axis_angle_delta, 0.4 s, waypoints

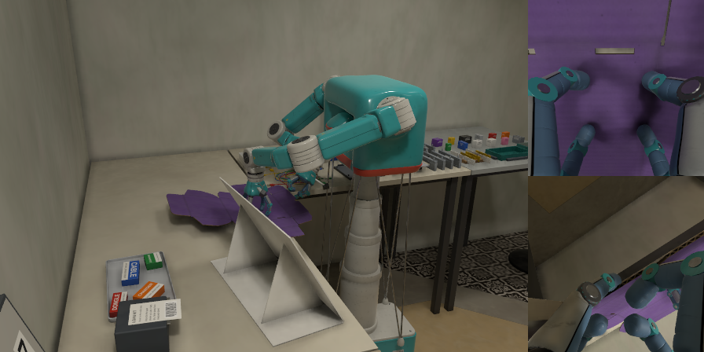R 277 -66 833, 62 23 -75, 69 29 66, 9, tips 0 -3 125, 20 0 91, 0 19 91, -20 0 91. L 446 50 835, 0 -1 -100, 63 77 -1, 66, tips 0 40 123, 40 0 123, 0 -40 123, -40 0 123. Base. Camera 722 1591 1538, -18 -92 -34, -98 20 -1

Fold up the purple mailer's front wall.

right position: 2.8 0.3 4.5; rotation: -0.27 0.96 0.01 1.5; gripper: 0.0; thumb: 0.0 0.3 -0.2; index: 0.0 0.0 0.1; middle: 0.0 0.0 0.0; ring: 0.0 0.0 0.0
left position: -0.2 0.1 -0.9; rotation: 0.63 0.73 0.27 0.2; gripper: 6.6; thumb: 0.0 0.0 0.1; index: 0.0 0.0 0.0; middle: 0.0 0.0 0.0; ring: 0.0 0.0 0.0
